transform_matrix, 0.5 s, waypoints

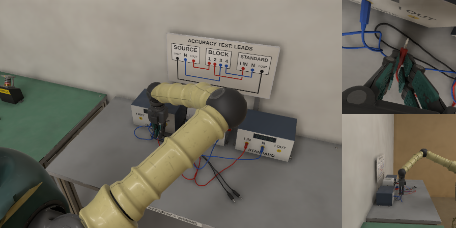R 750 -97 67, -1 0 -100, 5 -100 0, 11. Base. Camera -143 -604 975, 71 35 -61, 42 -91 -4
matrix: 0.999 0.047 -0.007 0.750 0.047 -0.999 0.003 -0.097 -0.007 -0.003 -1.000 0.067; gripper: 0.011
base: 0.000 0.000 0.000

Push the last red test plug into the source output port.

matrix: 0.999 0.051 -0.008 0.768 0.051 -0.999 0.004 -0.094 -0.008 -0.004 -1.000 0.070; gripper: 0.000
